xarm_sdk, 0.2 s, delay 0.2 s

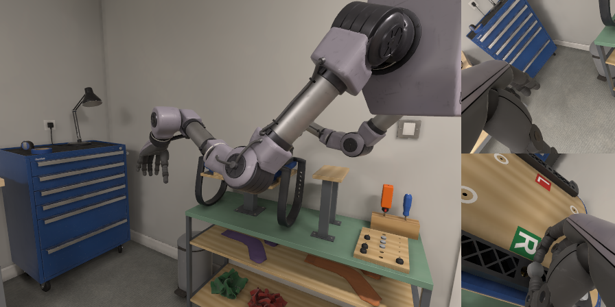R 657 -262 1025, -4 -2 -100, 98 21 -5, 8, tips 15 28 109, 22 59 110, 5 43 69, -12 41 61, -27 39 56. L 592 424 1037, 0 0 -100, -100 0 0, 96, tips 15 12 123, 26 -105 124, 5 -106 125, -16 -106 122, -40 -102 103. Base. Camera -222 715 1263, 80 -58 -17, -58 -81 2
right.set_servo_cartesian([656.8, -261.9, 1024.9, -177.3, 0.8, 102.1])
right.set_gripper_position(74)
right.move_thumb(15.2, 28.0, 108.7)
right.move_index(22.0, 59.2, 109.8)
right.move_middle(5.0, 43.4, 69.1)
right.move_ring(-11.5, 41.1, 61.0)
right.move_little(-27.3, 38.5, 55.5)
left.set_servo_cartesian([592.2, 423.9, 1037.5, -180.0, 0.0, -89.9])
left.set_gripper_position(850)
left.move_thumb(15.0, 12.0, 123.1)
left.move_index(25.9, -105.4, 124.4)
left.move_middle(5.0, -106.2, 125.3)
left.move_ring(-16.1, -106.4, 121.7)
left.move_little(-39.7, -102.0, 103.2)
base.move(0.0, 0.0, 0.0)

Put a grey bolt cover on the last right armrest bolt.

right.set_servo_cartesian([655.2, -256.7, 1013.8, -175.3, 1.4, 102.6])
right.set_gripper_position(46)
right.move_thumb(15.2, 30.0, 107.7)
right.move_index(22.0, 57.1, 108.9)
right.move_middle(5.0, 43.4, 69.0)
right.move_ring(-11.4, 41.1, 60.9)
right.move_little(-27.1, 38.6, 55.5)
left.set_servo_cartesian([592.2, 424.2, 1037.7, -180.0, 0.0, -89.9])
left.move_thumb(15.0, 11.9, 123.1)
